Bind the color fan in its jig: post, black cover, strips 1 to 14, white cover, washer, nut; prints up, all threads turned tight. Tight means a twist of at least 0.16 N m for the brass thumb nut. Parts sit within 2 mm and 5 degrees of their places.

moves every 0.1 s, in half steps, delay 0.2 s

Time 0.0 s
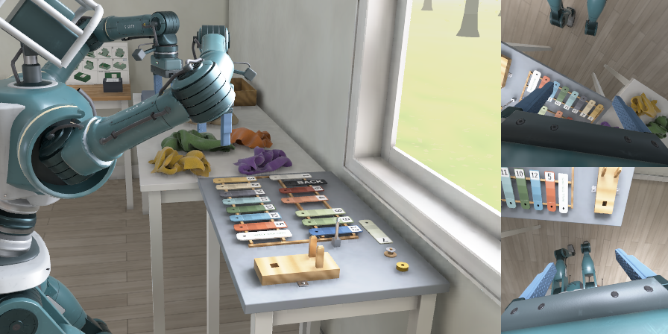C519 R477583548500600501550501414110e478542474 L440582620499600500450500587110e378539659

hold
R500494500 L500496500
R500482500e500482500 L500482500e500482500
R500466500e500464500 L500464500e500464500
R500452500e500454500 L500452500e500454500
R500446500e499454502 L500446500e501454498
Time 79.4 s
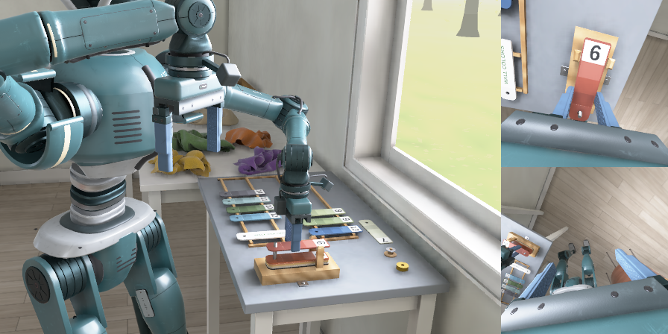C519 R474563451501600501447501415110e409523415 L524646539500600500521500402039e525584613

L500528500
L500534500
L500530500500500500513
L500518500
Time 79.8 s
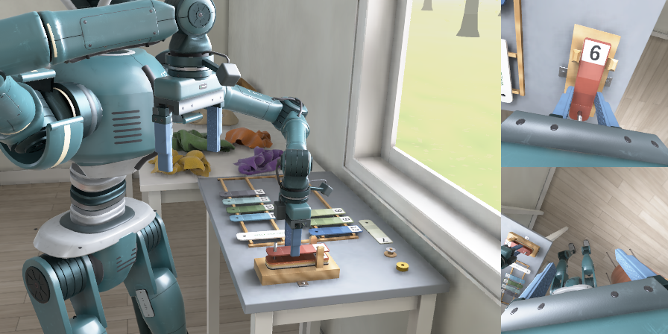C519 R474563451501600501447501415110e409523415 L524651539500600500521500402039e525585613

L500506500
hold
hold
hold
L504480505
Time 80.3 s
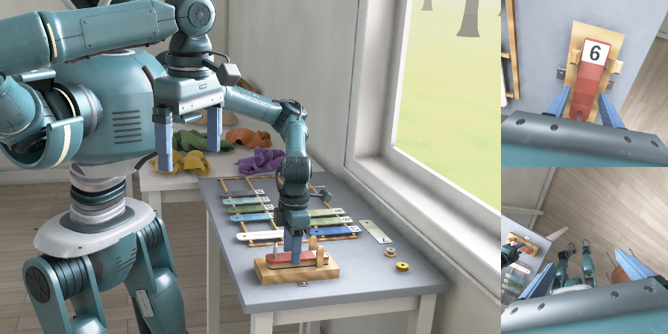C519 R474563451501600501447501415110e409523416 L524653539500600500521500402052e524586613

L510458510500502500500
L530444528500512500500
L549444548500524500500
L562454560500536500500
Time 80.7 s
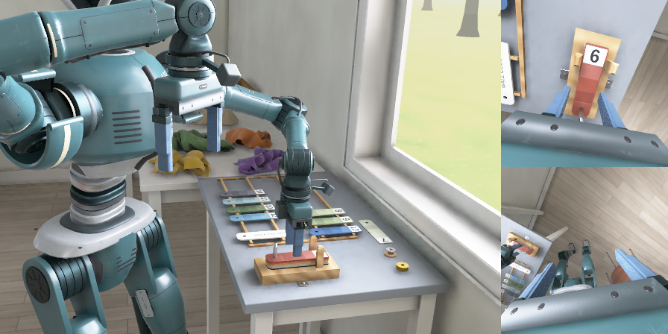C519 R474563451501600501447501415110e409523415 L527646541500600500517500401052e524582616

L563466563500546500500
L565476564502552501500
L565486564501552498500
L565502564501552498500
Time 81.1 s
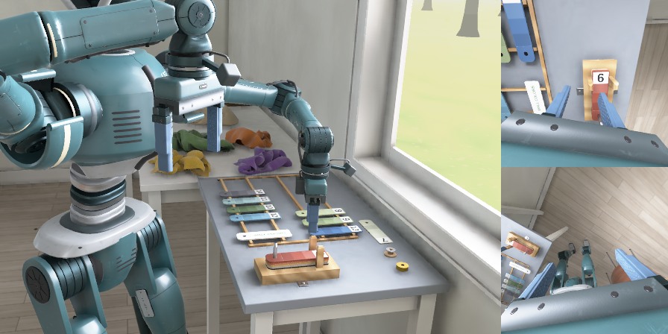C519 R474563451501600501447501415110e409523415 L540638555500600500486500401052e520574626

L563518563500552500500
L563528563500554500500
L563530563501554498500
L561532562501552498500
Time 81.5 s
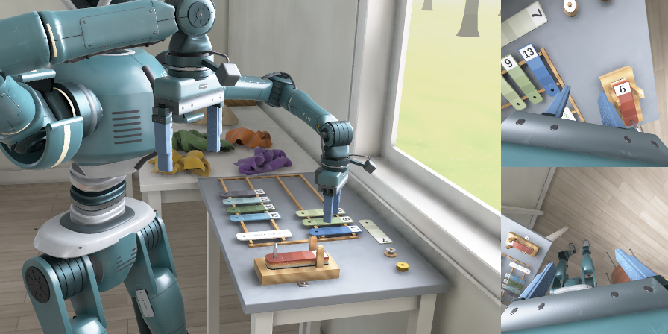C519 R474563451501600501447501415110e409523415 L553640568500600500450500413052e516571632

L561532562501552498500
L561532562500552500500
L561530562500554500500e507502492
L562530560501554498500e512504486
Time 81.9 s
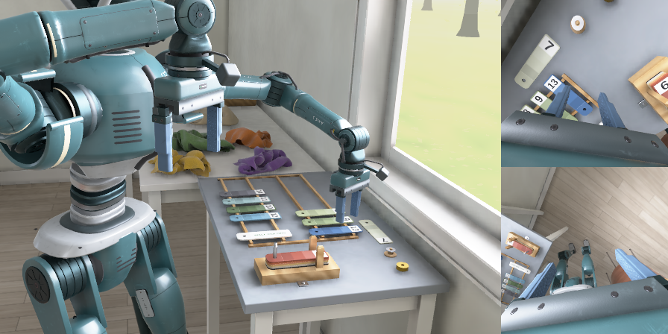C519 R474563451501600501447501415110e409523415 L567647582500600500422500438052e516571632

L562530560501552498500
L563536563501542498500
L561540562501532498500
L545540546501518498500
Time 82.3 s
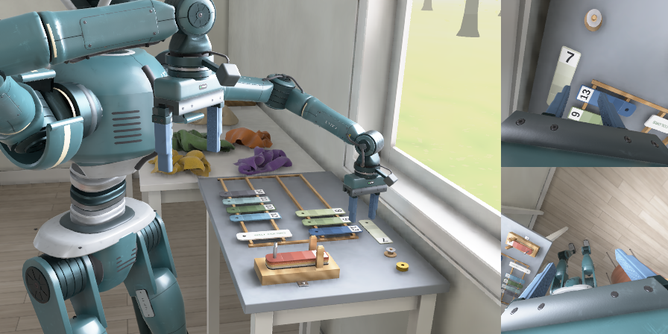C519 R474563451501600501447501415110e409523415 L580654595500600500405500469052e518573629

L526534526
L510520510
hold
L500500500
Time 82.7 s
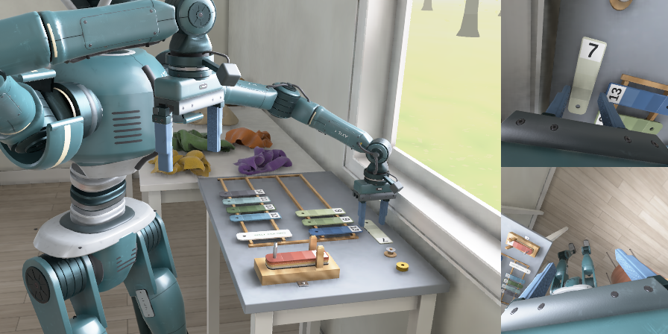C519 R474563451501600501447501415110e409523416 L586661602500600500403500477052e521577624

hold
L500502500500502500500
L501512498
L502520497501502503500
L499516497
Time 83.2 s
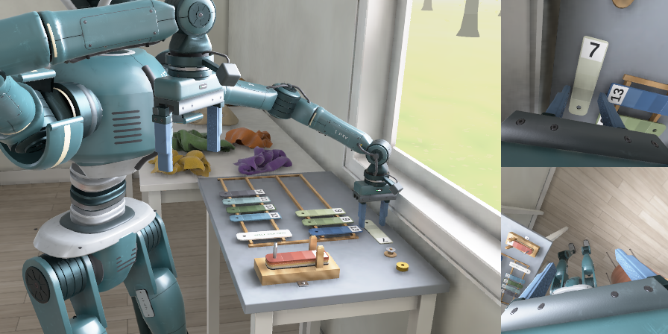C519 R474563451501600501447501415110e409523416 L587662602501600500402501478052e521578624

hold
hold
L500500500500500500481
hold
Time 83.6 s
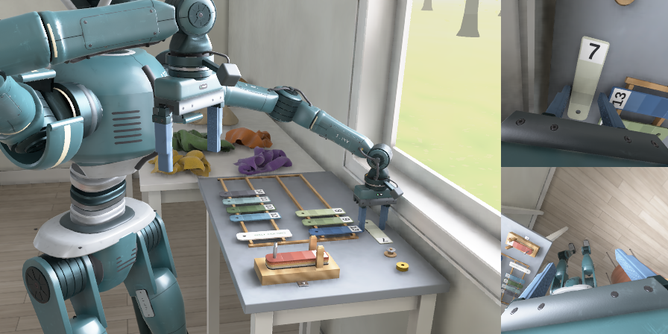C519 R474563451501600501447501415110e409523416 L586664601499600500402499478052e521579622

hold
hold
hold
hold
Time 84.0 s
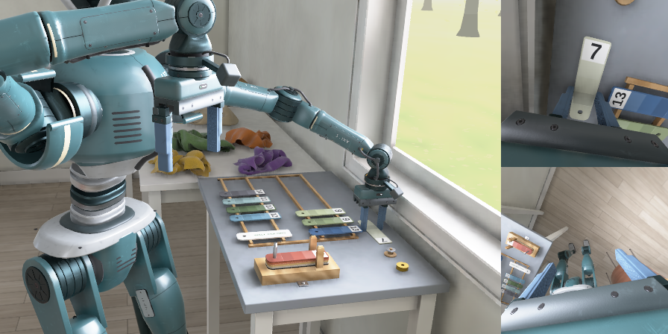C519 R474563451501600501447501415110e409523416 L587664601499600500402499478039e522579622

L497478496500500500493
L492456491500498500504
L469444469498490499500
L445444446500480500500
L437452437500466500500
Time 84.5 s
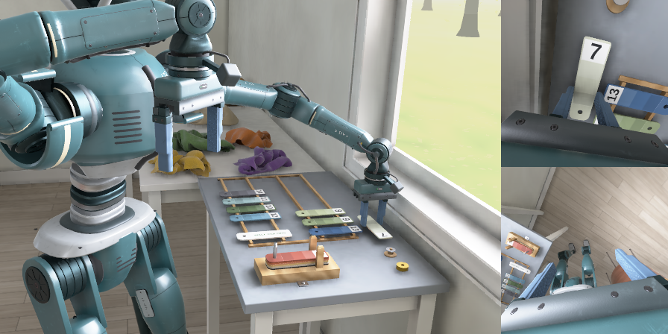C519 R474563451501600501447501415110e409523416 L584657598500600500403500476039e520575626

L437462437499454502500
L437468437499446502500
L438470440499446502500
L438470440500446500500
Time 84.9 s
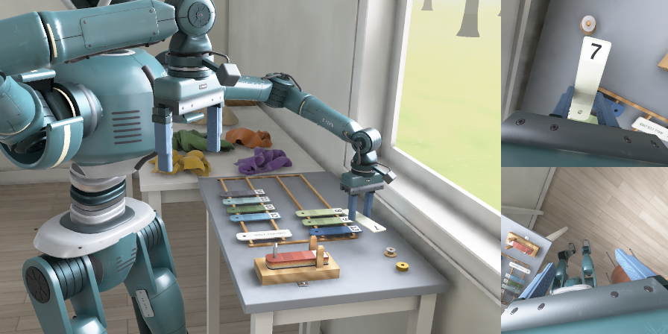C519 R474563451501600501447501415110e409523416 L570648585500600500415500447039e516571632

L439468438499446502500
L439468438499446502500
L439470438499448502500
L437472437500448500500
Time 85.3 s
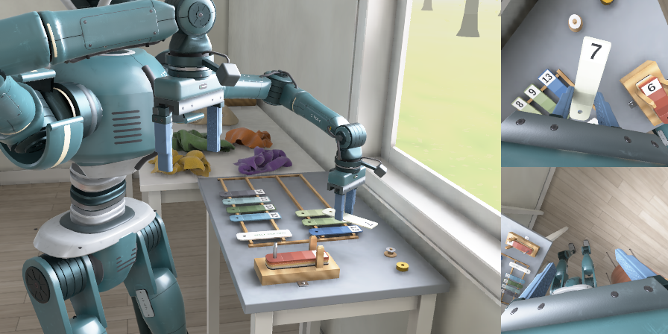C519 R474563451501600501447501415110e409523416 L557641572500600500441500419039e516570632

L435476436500446500500
L435484436499446502500e519508474
L433492435499446502500e522510469
L433500435499446502500
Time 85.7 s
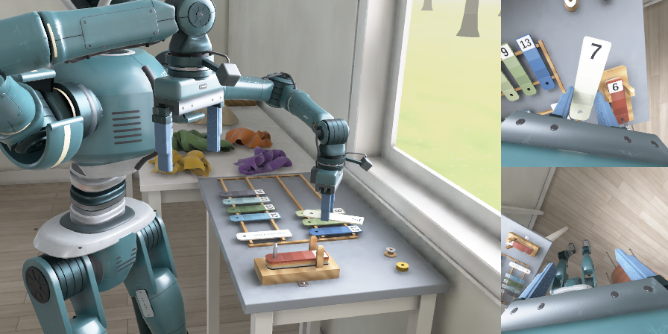C519 R474563451501600501447501415110e409523416 L544636558500600500476500403039e519572628

L433506435500448500500
L436510439500458500500
L441512442499470502500
L459516459499482502500
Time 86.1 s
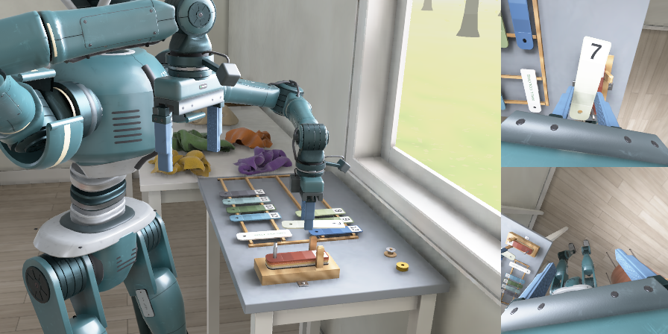C519 R474563451501600501447501415110e409523415 L530637545500600500512500401039e524577619

L476520477
L491518492
L498512499
L500506500
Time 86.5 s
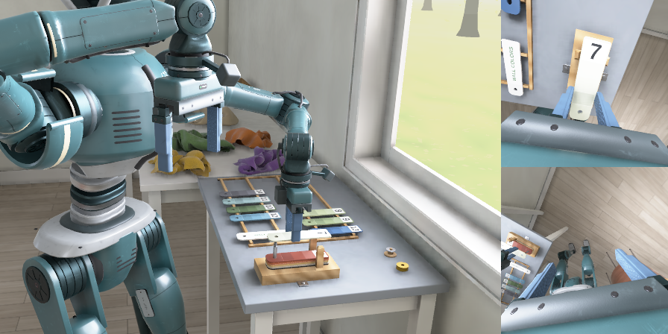C519 R474563451501600501447501415110e409523415 L524640539500600500519500402039e526581614

hold
hold
hold
L502504501
L503510499
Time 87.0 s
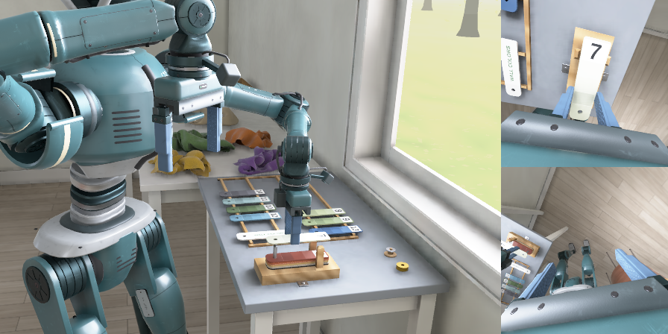C519 R474563451501600501447501415110e409523415 L524641539500600500519500402039e526581614

L500520500
L500528500
L500520500
hold
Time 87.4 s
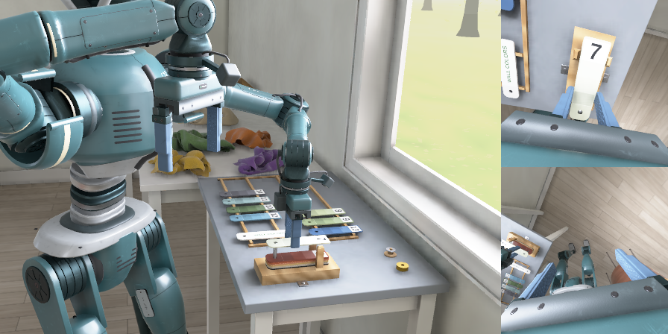C519 R474563451501600501447501415110e409523415 L524645539499600500519500402039e525583613

hold
L500512500
L500526500
L500532500
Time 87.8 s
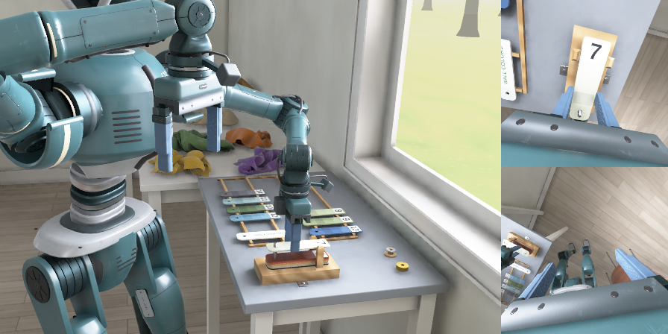C519 R474563451501600501447501415110e409523415 L524647538500600500519500402039e525584613

L502528501500500500513
L499518502
hold
hold
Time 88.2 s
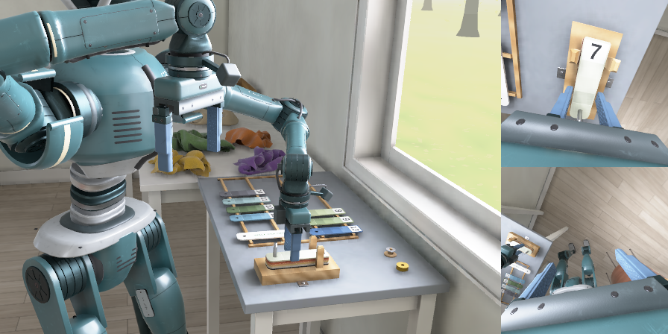C519 R474563451501600501447501415110e409523415 L524653539499600500519500402052e525586613

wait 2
L503480504
L507462513
L514450540
L519450568
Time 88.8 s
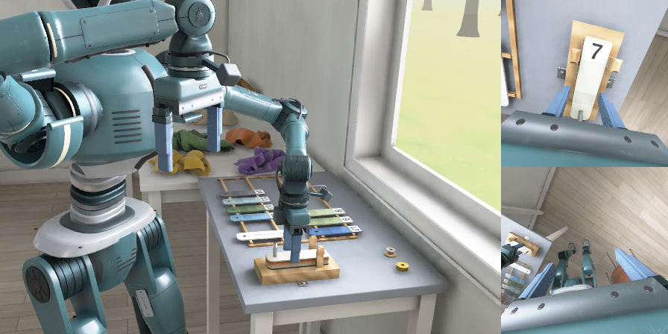C519 R474563451501600501447501415110e409523415 L524650539500600500519500402052e525584614

L525456585
L529468592500498500500
L528490596
L530510597
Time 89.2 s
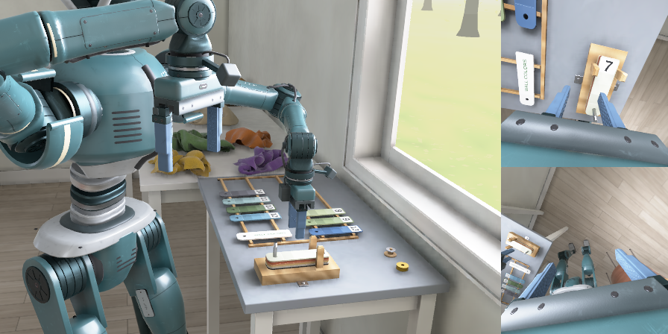C519 R474563451501600501447501415110e409523415 L529640554500600499520500402052e517573630

L532522598501500498500
L530526597
L529528599
L530528597
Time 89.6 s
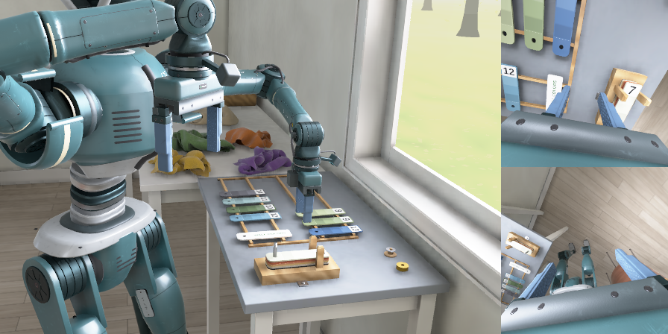C519 R474563451501600501447501415110e409523415 L535642575500600500520500402052e506563642

L530526597
L530526597
L529526599e475484516
L530526597501498498500
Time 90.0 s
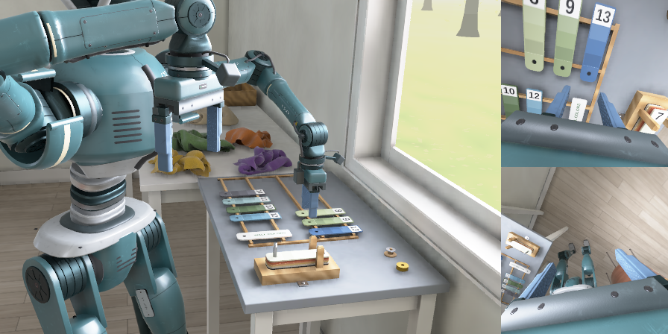C519 R474563451501600501447501415110e409523415 L541648595500600500520500402052e499556647

L530528593
L524532587
L518532561502500501500
L510530535
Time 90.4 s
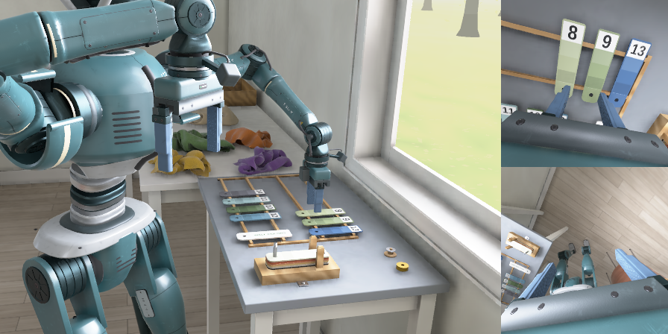C519 R474563451501600501447501415110e409523416 L547654616500600500521499402052e496554649

L505520512
hold
hold
hold
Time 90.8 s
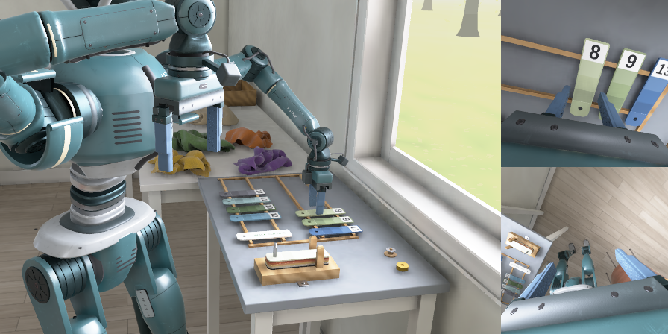C519 R474563451501600501447501415110e409523416 L549659622500600500521500402052e498556648

L498508499
L498516499500500500481
L499514502
L499506502
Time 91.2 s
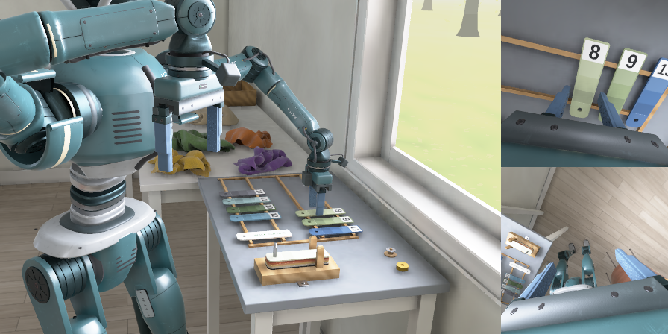C519 R474563451501600501447501415110e409523416 L549661622500600500521500402050e498556647

hold
hold
hold
L498484492500500500493
L495468481500500500504
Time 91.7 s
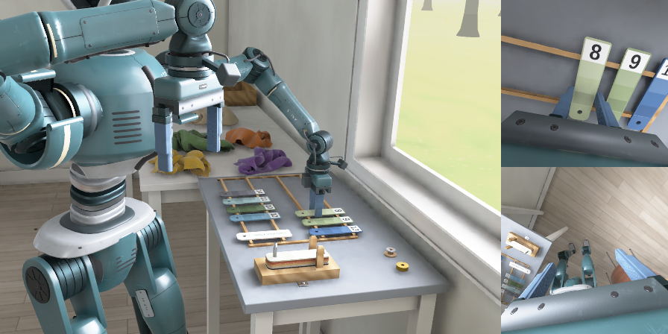C519 R474563451501600501447501415110e409523416 L548662622500600500521500402039e499557647

L487460454
L479462424
L472466406
L471470401
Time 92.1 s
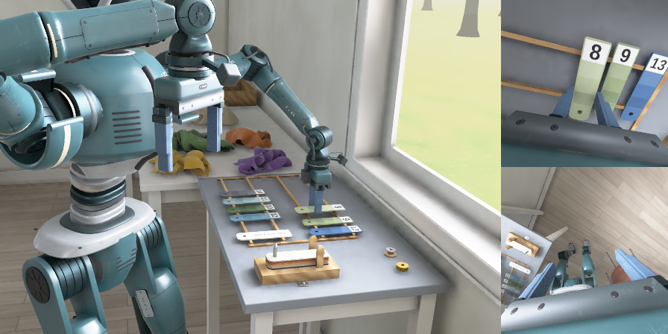C519 R474563451501600501447501415110e409523416 L546655615500600500521500402039e497555648

L470474403
L470474403
L471474401
L471472401
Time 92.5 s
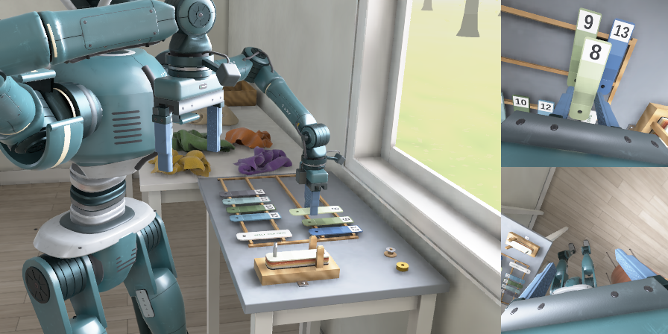C519 R474563451501600501447501415110e409523416 L540649595500600501521501402039e501558646

L471472401
L470474403
L470474403e551536451
L469478400
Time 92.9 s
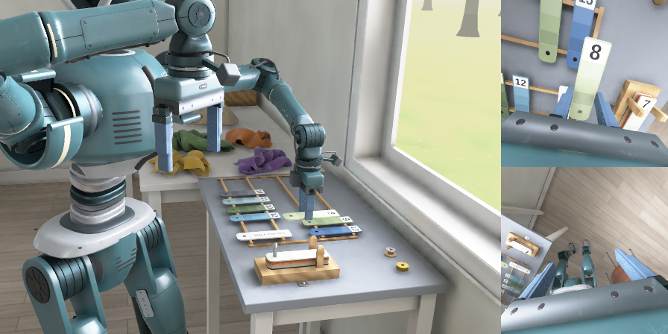C519 R474563451501600501447501415110e409523416 L534643574500600501521501402039e510567639

L469484400
L468494402497500501500
L473500414
L479504431
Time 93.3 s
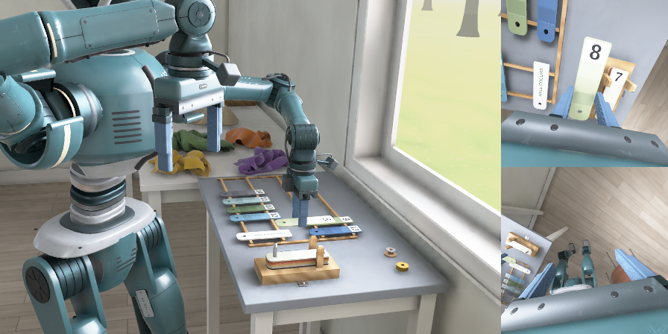C519 R474563451501600501447501415110e409523416 L528639553500600501521501402039e521575624

L485506453500500500500
L491508472
L496508486
L498508495
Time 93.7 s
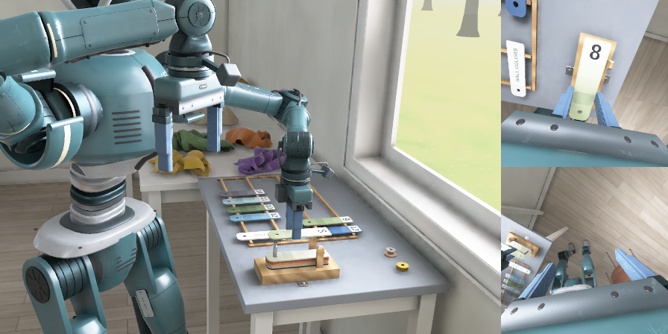C519 R474563451501600501447501415110e409523416 L524640540500600500521500402039e526581614

L500506500
hold
hold
hold
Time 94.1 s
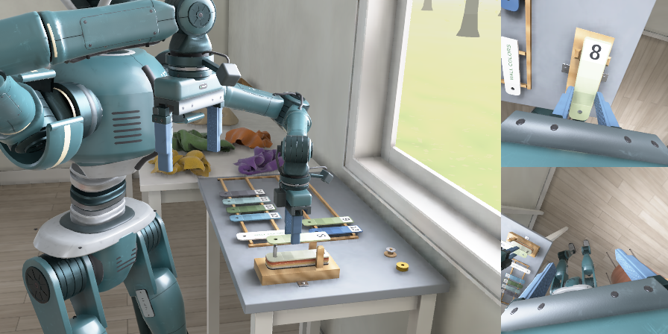C519 R474563451501600501447501415110e409523416 L524641539500600500521500402039e526581613

L500504500
L500508500
L500520500
L500528500
L500520500
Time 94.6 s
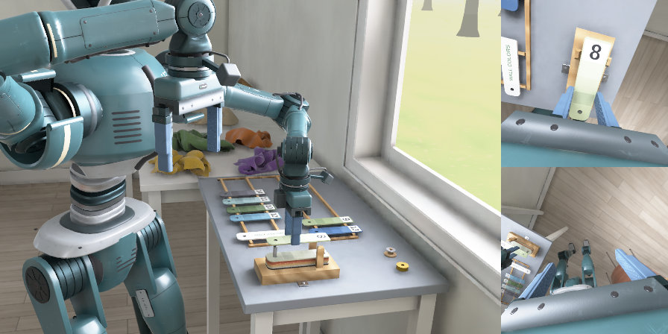C519 R474563451501600501447501415110e409523416 L524642539500600500521500402039e526582613

hold
L500500500
hold
L500502500
L500512500
L500522500
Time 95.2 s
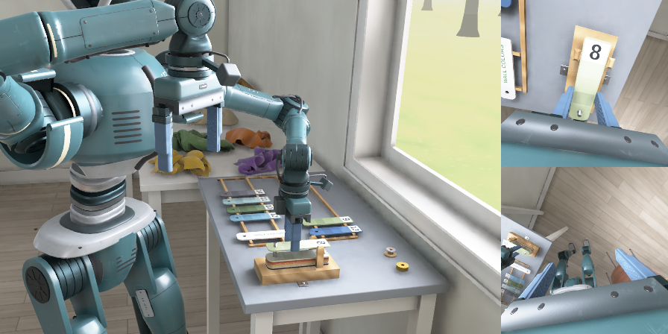C519 R474563451501600501447501415110e409523416 L524646539500600500521500402039e525583613

L500528500
L500526500500500500513
L500514500
L500504500
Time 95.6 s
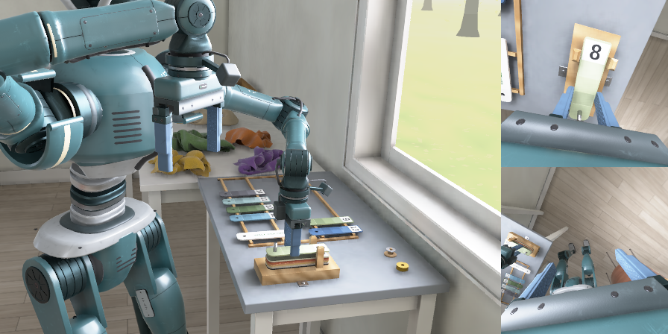C519 R474563451501600501447501415110e409523416 L524650539500600500521500402039e525585613

hold
hold
hold
L502482505
L507464513
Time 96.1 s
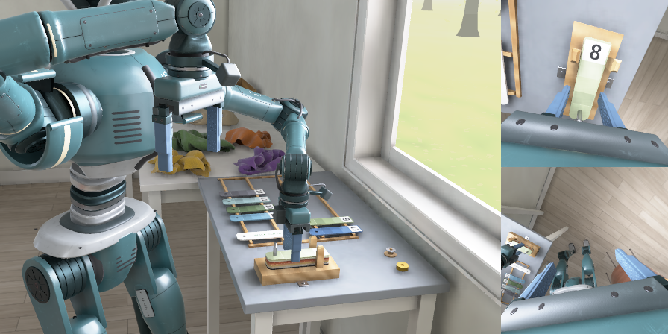C519 R474563451501600501447501415110e409523416 L524652539500600500521500402052e525585613

L516452537
L526450563
L534458581
L537472590
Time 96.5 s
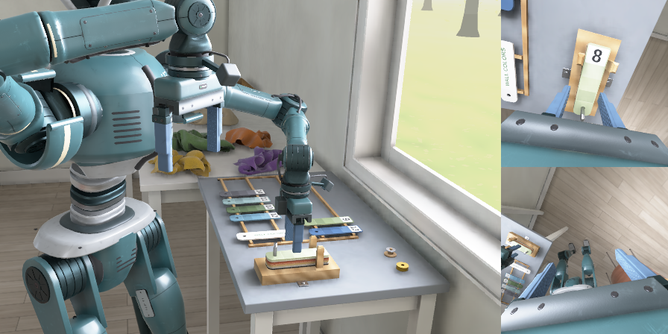C519 R474563451501600501447501415110e409523416 L526644544500600500521500402052e523579621

L539492593
L539512593
L539524593
L538530591
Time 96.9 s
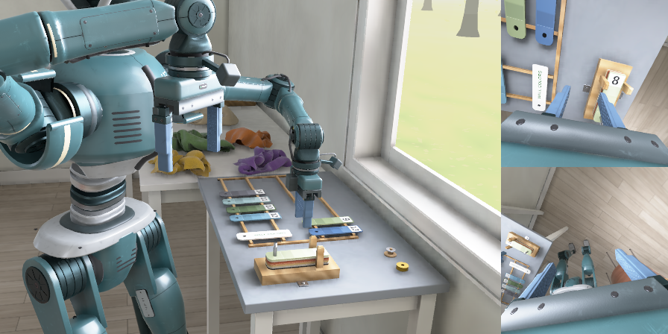C519 R474563451501600501447501415110e409523416 L534640563500600500521500402052e513569636

L538532591
L538534591
L538534591
L537534590501500498500
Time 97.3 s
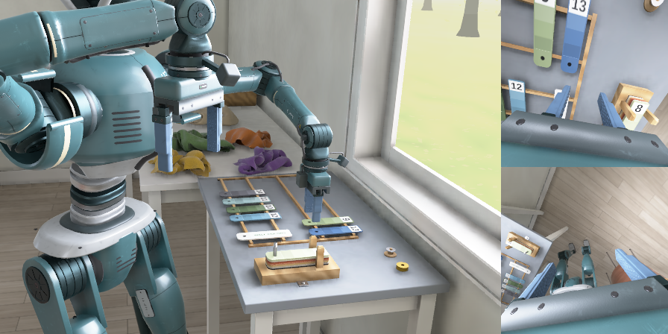C519 R474563451501600501447501415110e409523416 L542646582500600500521500402052e505563643

L538534588
L533536580
L523536557
L513534530
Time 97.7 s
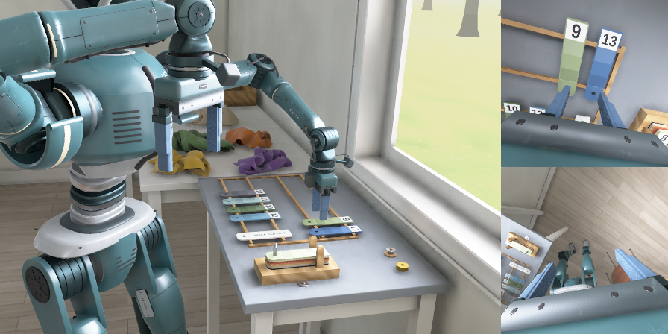C519 R474563451501600501447501415110e409523416 L550653601500600500521500402052e502560645

L504520509
L501506503
L500500500
hold
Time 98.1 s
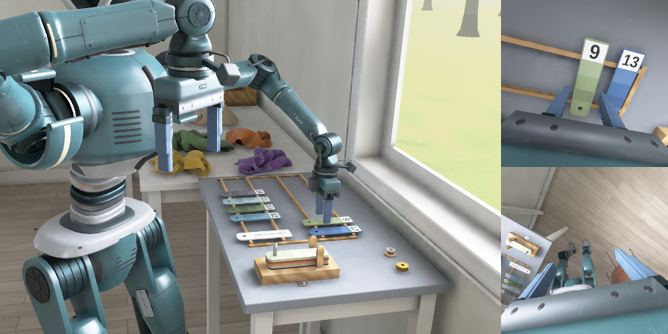C519 R474563451501600501447501415110e409523416 L552659607500600500521500402052e503561645

L500502500
L500510500
L500518500502500501481
L500514500
hold
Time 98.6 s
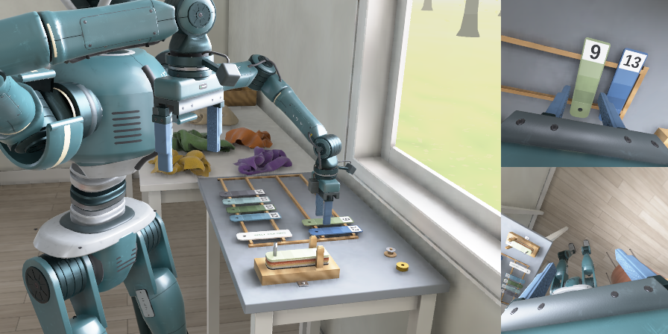C519 R474563451501600501447501415110e409523416 L552661607500600500521500402051e504562644

hold
L500500500
hold
L500500500500500500493
L500500500500500500504
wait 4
L498484495
L494466483
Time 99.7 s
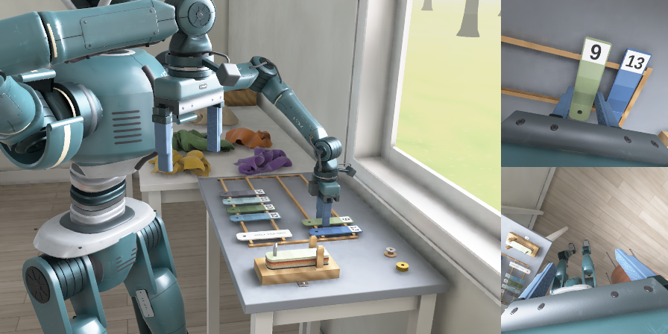C519 R474563451501600501447501415110e409523416 L552662607500600500521501402039e504562644

L483456456
L470458430
L464460413
L462464409499500502500
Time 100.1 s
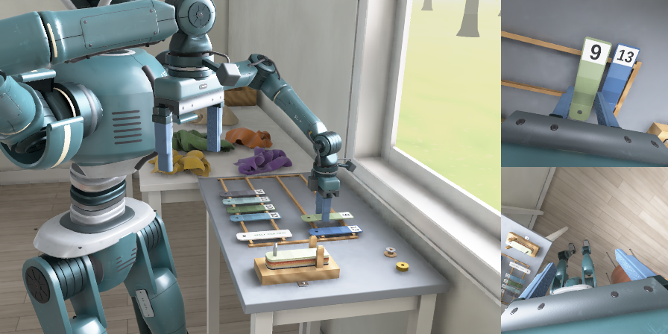C519 R474563451501600501447501415110e409523416 L549655601500600501521501402039e503561644

L462466408
L462466409
L461466407e535522471
L461466407
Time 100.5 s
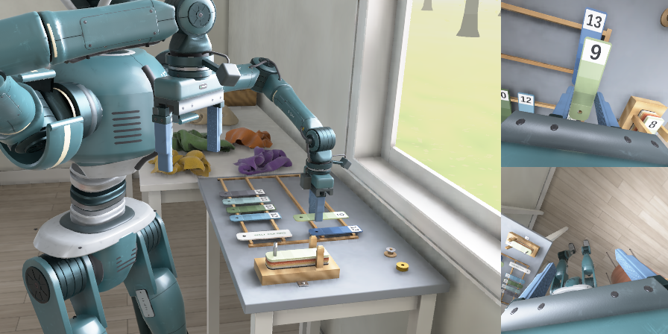C519 R474563451501600501447501415110e409523416 L542647582500600501521501402039e508565641

L463468406
L460474408
L459484406
L461496407
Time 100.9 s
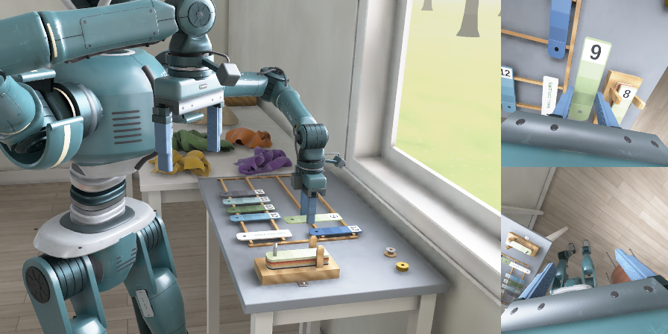C519 R474563451501600501447501415110e409523416 L534640562500600501521501402039e517571631

L466504419
L473506434
L482506455
L488508473
